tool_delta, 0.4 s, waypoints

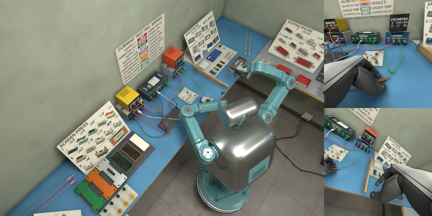R 541 1251 1043, -3 100 -2, -49 1 87, 11, tips 15 29 124, 15 65 125, 6 44 74. L 337 1460 999, 12 79 61, 98 0 -19, 10, tips 16 -29 124, 16 -66 125, 6 -43 74. Base. Camera 1474, -1 85 53, 100 1 0

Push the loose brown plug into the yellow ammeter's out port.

R500500500500500500499t500500500i500500500m500500500 L499500501500500500490t501482494i503517495m500500496
